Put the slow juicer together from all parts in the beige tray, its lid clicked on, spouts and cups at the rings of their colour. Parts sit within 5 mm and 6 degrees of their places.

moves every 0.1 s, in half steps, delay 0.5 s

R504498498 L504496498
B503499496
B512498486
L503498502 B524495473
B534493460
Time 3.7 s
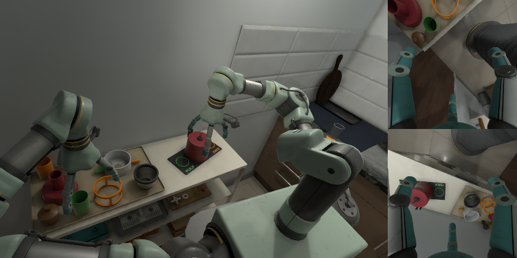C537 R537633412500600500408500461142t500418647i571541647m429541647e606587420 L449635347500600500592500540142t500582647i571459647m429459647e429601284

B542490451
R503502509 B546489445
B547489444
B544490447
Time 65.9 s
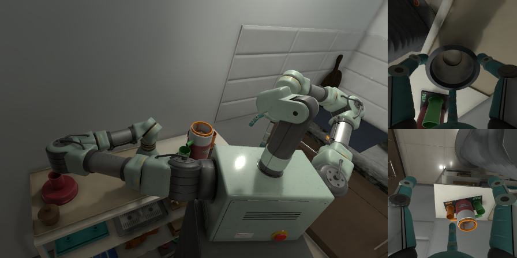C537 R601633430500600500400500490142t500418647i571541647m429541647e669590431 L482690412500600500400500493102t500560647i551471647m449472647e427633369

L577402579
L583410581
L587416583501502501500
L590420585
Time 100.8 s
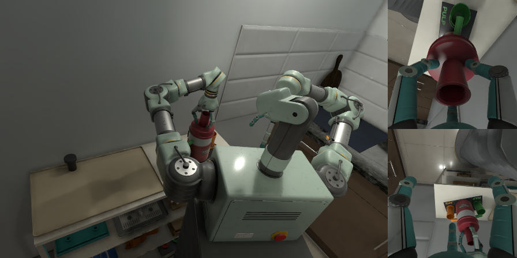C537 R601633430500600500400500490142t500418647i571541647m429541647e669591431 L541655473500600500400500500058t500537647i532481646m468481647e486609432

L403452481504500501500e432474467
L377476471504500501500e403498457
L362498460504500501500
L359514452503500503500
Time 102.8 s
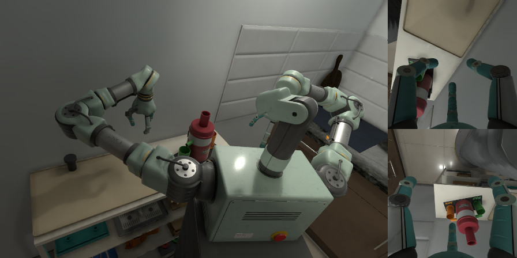C537 R601633430500600500401500490142t500418647i571541647m429541647e669591431 L466655440495599510400495500063t500540647i535480646m466480647e428613376

L369554453
L367554462
L364554470
L365556479
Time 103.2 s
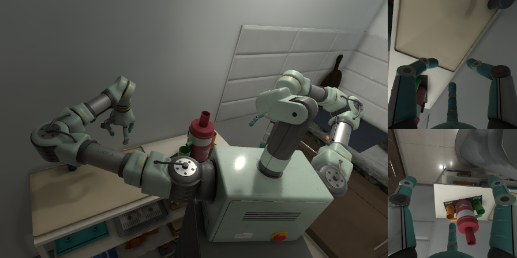C537 R601632430500600500400500490142t500418647i571541647m429541647e669591431 L447663430495599510400495500063t500540647i535480646m466480647e424617357

L368556487
L374554495
L394546500
L420538505500500503500
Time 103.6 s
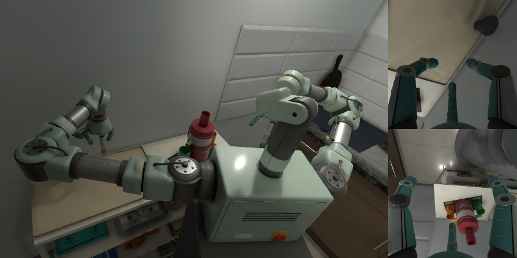C537 R601632430500600500401500490142t500418647i571541647m429541647e669591431 L429671424495599510400495500063t500540647i535480646m466480647e423618348

L452524502
L477510501
hold
hold
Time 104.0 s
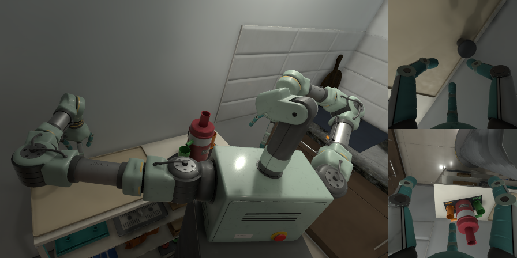C537 R601633430500600500400500490142t500418647i571541647m429541647e669591431 L408681421495599510400495500063t500540647i535480646m466480647e423619346

hold
hold
hold
hold
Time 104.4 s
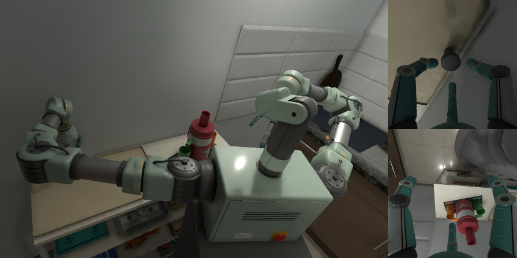C537 R601633430500600500401500490142t500418647i571541647m429541647e669591431 L397686422494599510400494500063t500540647i535480646m466480647e423620349

L504496498
L506496500
L506496500
hold
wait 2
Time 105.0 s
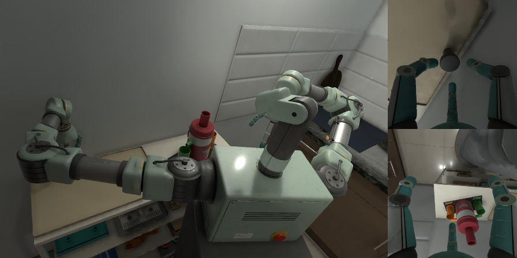C537 R601633430500600500400500490142t500418647i571541647m429541647e669591431 L397686422494599510400494500063t500540647i535480646m466480647e423620349

L503514497
L504532496t500496500i497502500m504502500
L504548496t500495500i496502500
L503550497t500495500m504502500
L503536497t500495500i496502500m504503500
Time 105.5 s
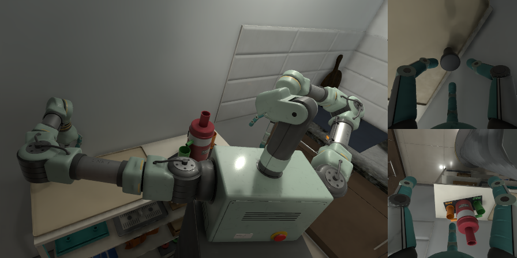C537 R601633430500600500400500490142t500418647i571541647m429541647e669591431 L397686422494599510400494500063t500540647i535480646m466480647e423620349

L503520497t500495500i496502500m504503500
Lt500495500m504502500
Lt500495500i496502500m504502500
Lt500499500m504502500
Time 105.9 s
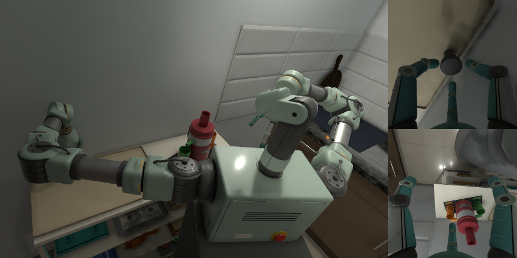C537 R601633430500600500400500490142t500418647i571541647m429541647e669591431 L397692422494599510400494500055t500535647i532482646m469482647e423621350

Lt500499500i499500500m501501500
Lt500494498i493504498m507504497
Lt500488496i487508495m513507494
Lt500486495i484510494m517509493
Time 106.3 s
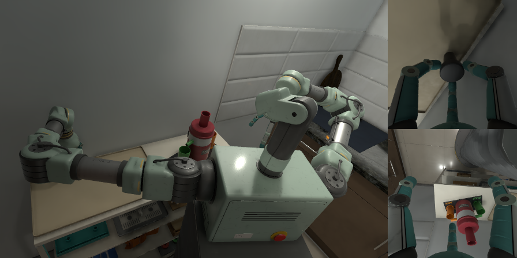C537 R601633430500600500401500490142t500418647i571541647m429541647e669591431 L397695422494599510400494500046t500530647i528484646m473485647e423622350

hold
L503492500m515509494
L507474501i484509494
L516450504500500500500
L539428511
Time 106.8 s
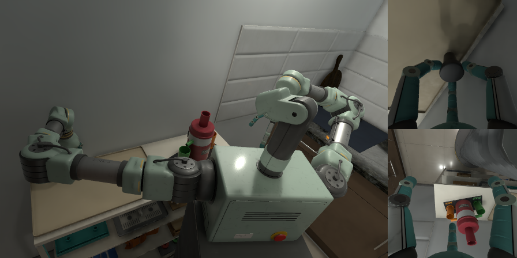C537 R601633430500600500400500490142t500418647i571541647m429541647e669591431 L397695422494599510400494500043t500529646i527484646m475486646e423622350

L566414520499500499500
L595410530
L612412535
L622416539
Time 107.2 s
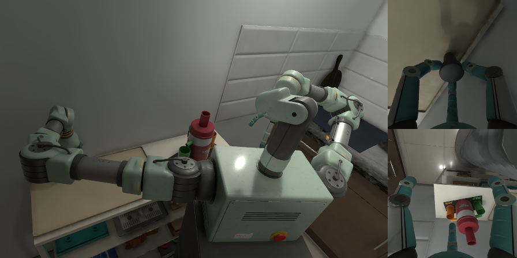C537 R601633430500600500401500490142t500418647i571541647m429541647e669591431 L398693422494599510400494500043t500529646i527484646m475486646e423621350

Re500500500 L625418541e503484549
L628420541
L628422541
L629424540
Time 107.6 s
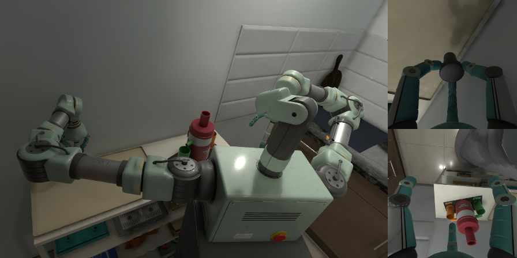C537 R601632430500600500400500490142t500418647i571541647m429541647e669591431 L408681425494599510400494500043t500529646i527484646m475486646e423620350

L629428543
L631428544
L632428545
L632430543
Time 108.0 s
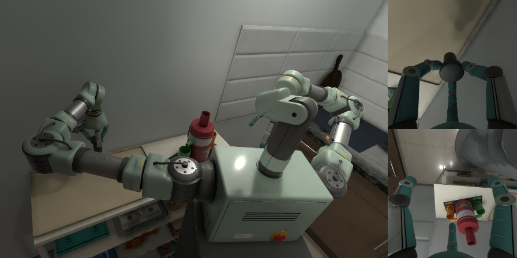C537 R601633430500600500400500490142t500418647i571541647m429541647e669591431 L429668433494599510400494500043t500529646i527484646m475486646e424617358

L633430544
L633432544
L633432544i485510493m515508494
L633432544
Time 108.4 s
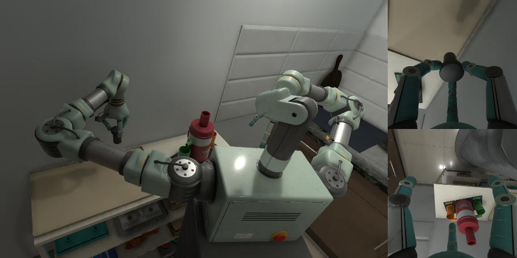C537 R601633430500600500400500490142t500418647i571541647m429541647e669591431 L449657440494599510400494500043t500529646i527484646m475486646e427614371

L633434544
L632434545
L635436545
L635436545
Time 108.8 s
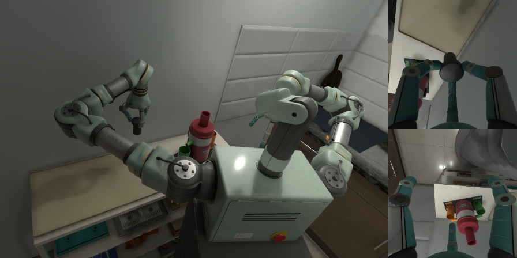C537 R601633430500600500400500490142t500418647i571541647m429541647e669591431 L470647448494599510400494500043t500529646i527484646m475486646e434608387

L635438545
L635440545
L635444545
L636446547
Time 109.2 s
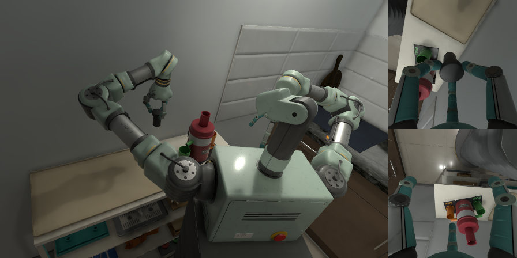C537 R601633430500600500400500490142t500418647i571541647m429541647e669591431 L490637455494599509400494500043t500529646i527485646m475486646e446600403

L638452545
L635462545
L628474541
L602496534
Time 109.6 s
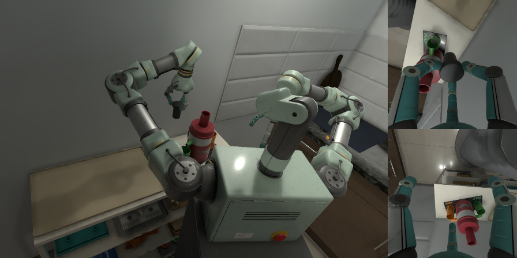C537 R601633430500600500400500490142t500418647i571541647m429541647e669591431 L511628463494599509400494500043t500529646i527485646m475486646e462592416

L572512522
L539518511
hold
hold
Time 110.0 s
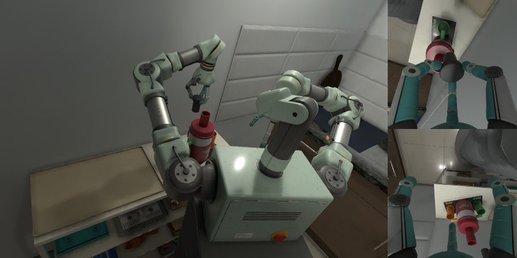C537 R601633430500600500400500490142t500418647i571541647m429541647e669591431 L532622470494599509400494500043t500529646i527485646m475486646e482586425

L500500497
hold
hold
hold
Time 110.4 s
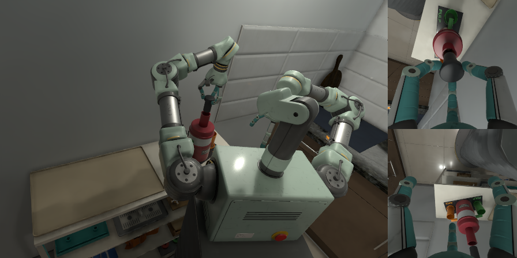C537 R601633430500600500401500490142t500418647i571541647m429541647e669591431 L541624474494599509400494500043t500529646i527485646m475486646e491587428

hold
hold
L494498495
hold
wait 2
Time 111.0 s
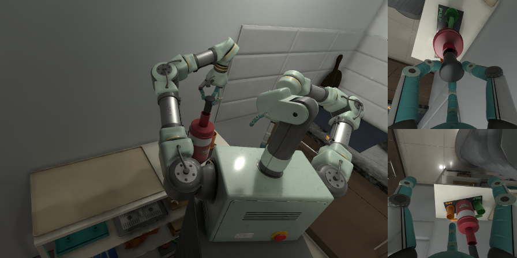C537 R601633430500600500401500490142t500418647i571541647m429541647e669591431 L542624474494599509400494500043t500529646i527485646m475486646e491587429

hold
L497504497
L496512496
L496520496
L496526496
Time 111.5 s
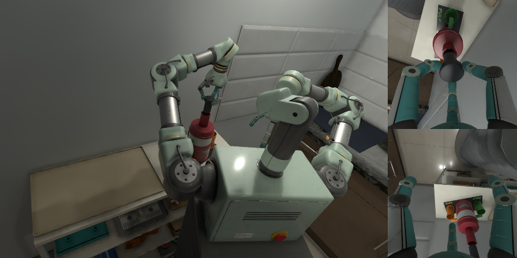C537 R601633430500600500400500490142t500418647i571541647m429541647e669591431 L541624474494599509400494500043t500529646i527485646m475486646e490587428

L497532497
L497540497
L500546497
L500552497
L498550496
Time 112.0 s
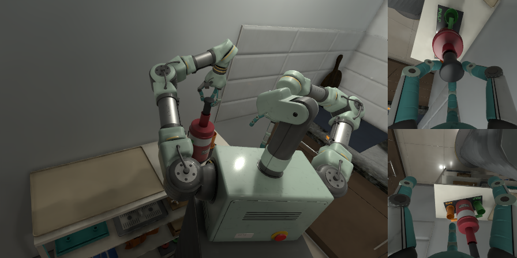C537 R601633430500600500400500490142t500418647i571541647m429541647e669591431 L541627473494599509400494500043t500529646i527485646m475486646e489590429

L498544496
L498536496
L500528497
L500518497
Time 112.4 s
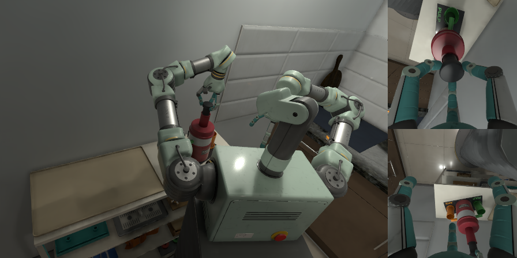C537 R601633430500600500400500490142t500418647i571541647m429541647e669591431 L541633473494599509400494500043t500529646i527485646m475486646e488593430

hold
hold
hold
hold
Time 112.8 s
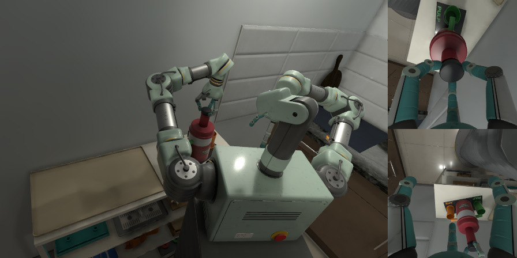C537 R601633430500600500400500490142t500418647i571541647m429541647e669591431 L541641473494599509400494500043t500529646i527485646m475486646e487600431

Lt500493498i492505498m507504498
Lt500501500i499500500m501500500
Lt500502500i501499500m499499500
Lt500503500i502499500m498499500
Lt500503500i503498500m497498500
Lt500507500i506496500m493496500
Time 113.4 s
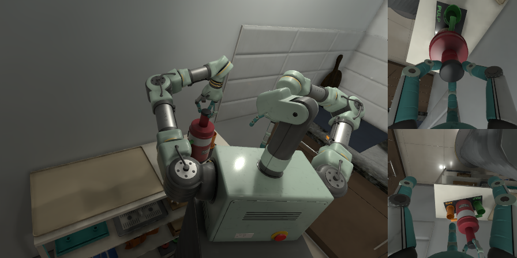C537 R601633430500600500401500490142t500418647i571541647m429541647e669591431 L541642473494599509400494500043t500529646i527485646m475486646e486601431

hold
Lt500505500i503499500
hold
hold
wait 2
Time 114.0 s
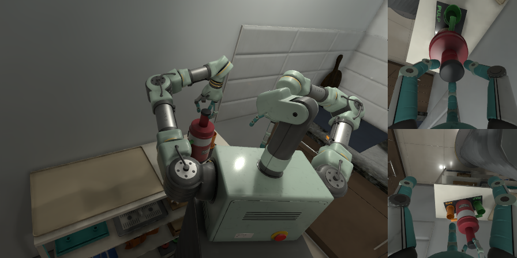C537 R601633430500600500400500490142t500418647i571541647m429541647e669591431 L541642473494599509400494500055t500535647i532481646m470483646e486601431

L497478497497500497500
L493460493493500496500t500505500i503497500m496498500
L479452473490500493500t500513500i511493500m489493500
L461458448490500493500t500514500i512493500m488493500
L439470422488500492500
L424478403490500493500t500504500
L415484392491500495500
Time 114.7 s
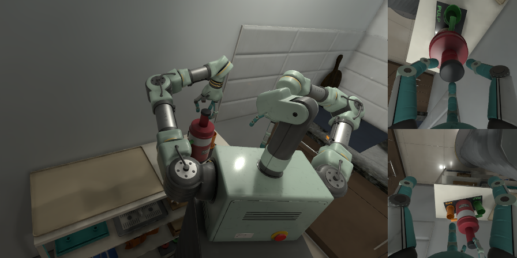C537 R601633430500600500401500490142t500418647i571541647m429541647e669591431 L541642473494599509400494500061t500539647i534481646m467481646e486601431

L412486386e397518446
L415488386e401518442
L420490391
L434492409
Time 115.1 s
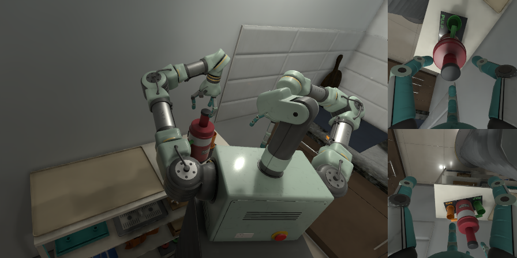C537 R601633430500600500400500490142t500418647i571541647m429541647e669591431 L535635466498600503400498500088t500553647i545474646m455474646e477597427

L449494429
L468496455
hold
hold
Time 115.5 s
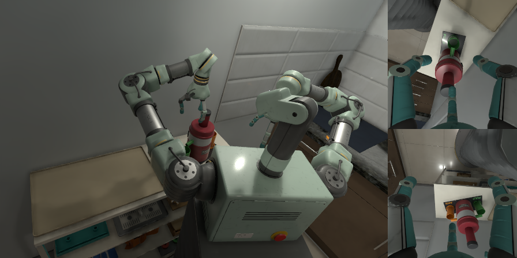C537 R601633430500600500401500490142t500418647i571541647m429541647e669591431 L523633451500600501400500500089t500553647i546474646m454474646e465599420

hold
hold
hold
hold
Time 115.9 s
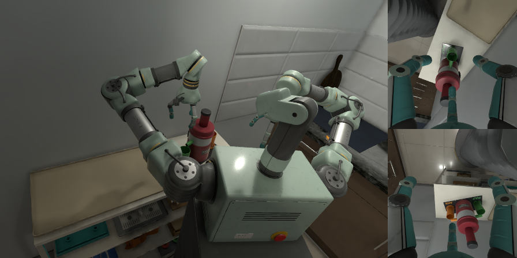C537 R601633430500600500400500490142t500418647i571541647m429541647e669591431 L514632439500600501400500500090t500553647i546474646m454474646e454600412

hold
hold
hold
hold
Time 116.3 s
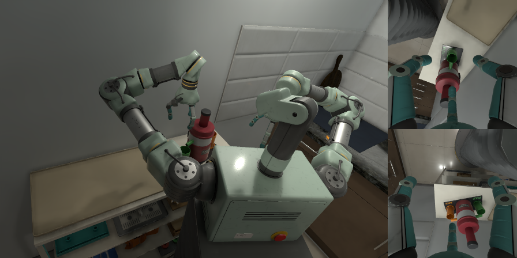C537 R601633430500600500400500490142t500418647i571541647m429541647e669591431 L513632438500600500400500500090t500553647i546474646m454474646e454600412

hold
hold
hold
hold
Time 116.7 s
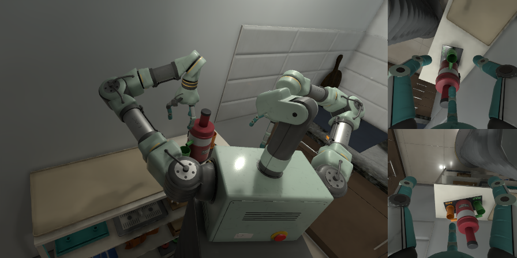C537 R601633430500600500401500490142t500418647i571541647m429541647e669591431 L513632438500600500400500500090t500553647i546474646m454474646e454600412

hold
hold
hold
hold
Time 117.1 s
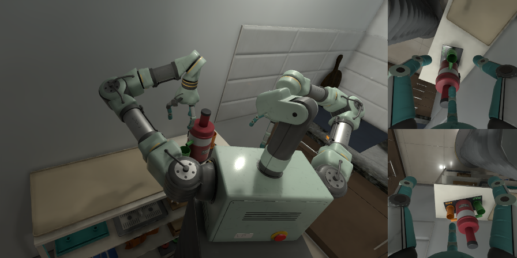C537 R601633430500600500401500490142t500418647i571541647m429541647e669591431 L513632438500600500400500500090t500553647i546474646m454474646e454600412

done
